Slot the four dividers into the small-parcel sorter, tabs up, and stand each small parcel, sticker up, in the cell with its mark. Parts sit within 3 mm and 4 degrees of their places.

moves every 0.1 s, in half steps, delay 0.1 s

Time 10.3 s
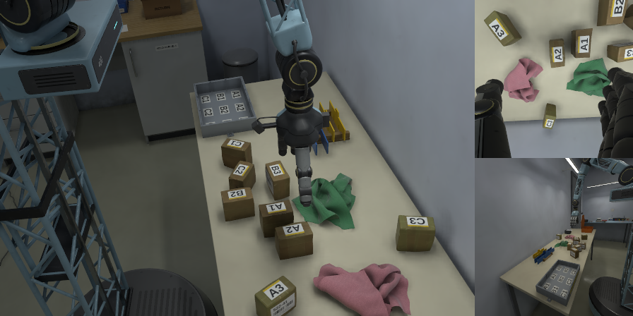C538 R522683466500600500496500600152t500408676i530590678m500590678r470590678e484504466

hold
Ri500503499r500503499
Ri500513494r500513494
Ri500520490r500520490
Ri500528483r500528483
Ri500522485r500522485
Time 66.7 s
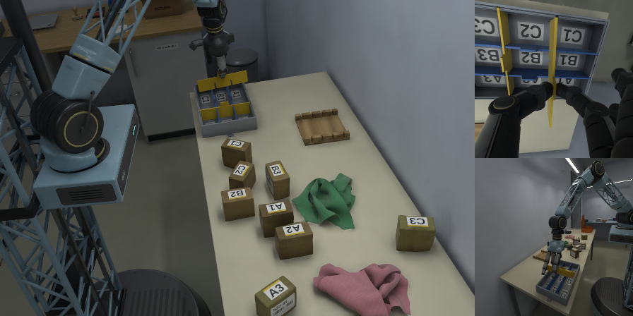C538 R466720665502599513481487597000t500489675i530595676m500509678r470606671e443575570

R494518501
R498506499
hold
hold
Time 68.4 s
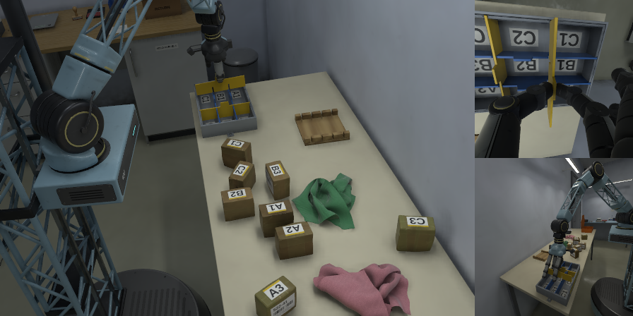C538 R465724665501599517484484597000t500488675i530595676m500508678r470606671e443576572

R498510499
R497508498
R496508499
R496510499
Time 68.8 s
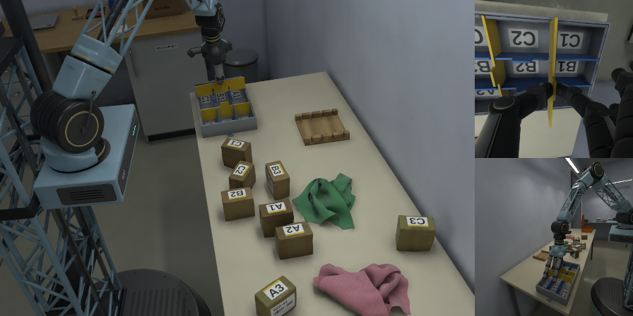C538 R464726665501599517484484597000t500488675i530595676m500508678r470606671e443577573

R500510500
R501512498499500502500
R503512500500500503500
R503512500499500504500
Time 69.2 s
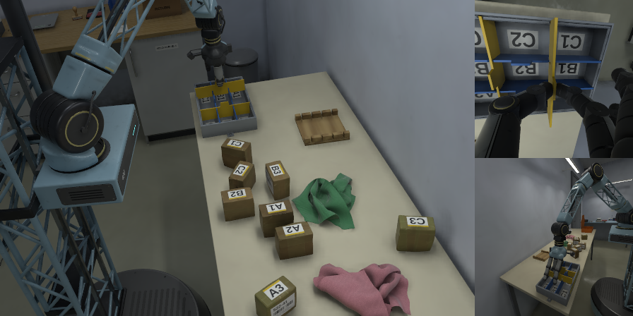C538 R464728665500599516484484597000t500489675i530595676m500509678r470606671e444578574

R503510500
R503510500499500504500
R503512500
R503512500500500503500
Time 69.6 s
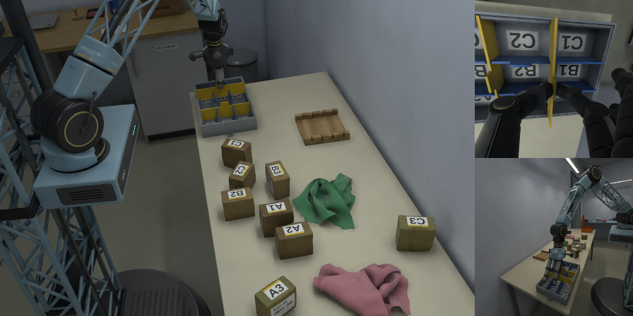C538 R465731665497599516485484598000t500489675i530595676m500509678r470606671e447581574

R500512500
R500510500
R501512498
R501512498
